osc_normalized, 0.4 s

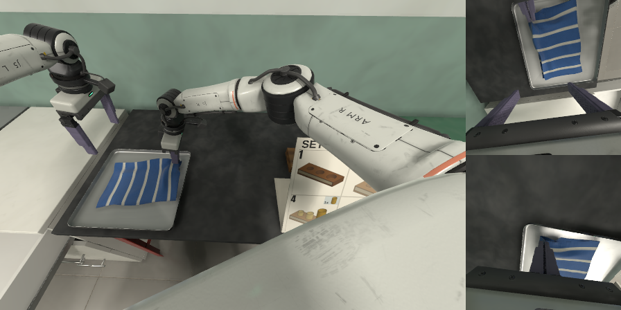R 581 30 35, 8 21 -97, -93 37 0, 2. L 654 209 173, 9 19 -98, -91 41 0, 128. Base. Camera 140 -28 555, 57 -23 -79, -38 -93 0

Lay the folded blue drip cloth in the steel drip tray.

[0.040, -0.006, -0.032, -0.075, 0.024, 0.018, 1.00, 0.000, 0.000, 0.000, 0.000, 0.000, 0.000, -1.00, 0.000, 0.000, 0.000]
